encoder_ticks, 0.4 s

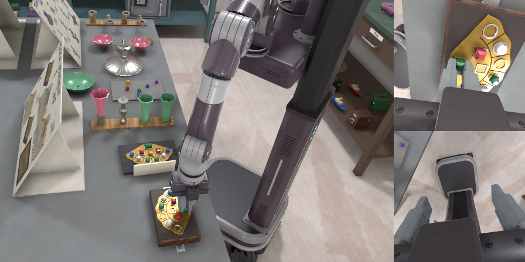R joints -23 7 15 120 0 38 23, 342 -67 334, 0 0 -100, 0 -100 0, 94. L joints 101 55 35 68 0 22 34, -18 607 52, 0 0 -100, 70 71 0, 12. Torso joints 784. Base. Camera -296 1208 906, 32 -68 -66, -84 -52 13
1787,2132,2214,3411,2048,2483,2309,94,3193,2674,2442,2827,2053,2293,2439,12,784,0,0,2048

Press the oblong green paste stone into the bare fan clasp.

1789,2132,2215,3412,2049,2482,2306,94,3193,2670,2442,2830,2052,2293,2439,27,784,0,0,2048
